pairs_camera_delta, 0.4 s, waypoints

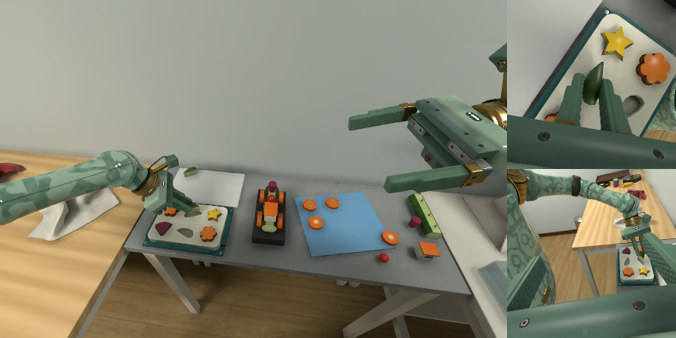R 158 -27 283, -98 17 11, -4 -71 70, 110. L -190 103 622, 52 51 69, 24 68 -69, 19. Base. Camera 579, 0 -71 -70

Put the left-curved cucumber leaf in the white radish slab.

R: position x=+0 y=+0 z=+0 | L: position x=-1 y=+9 z=+7 rotation rx=+0.1 ry=+0.2 rz=+0.0 grip=-10 | base forward=+0 left=+0 turn_left=+0.0
